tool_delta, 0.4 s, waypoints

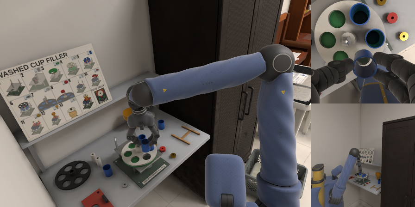R -114 651 704, -2 100 9, 99 0 13, 29, tips 0 -26 176, 15 25 178, -15 26 178. Base. Camera 838, -5 54 84, 100 10 0

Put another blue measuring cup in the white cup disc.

R490496527500499492485t500513496i500490497m500490497 B500500500
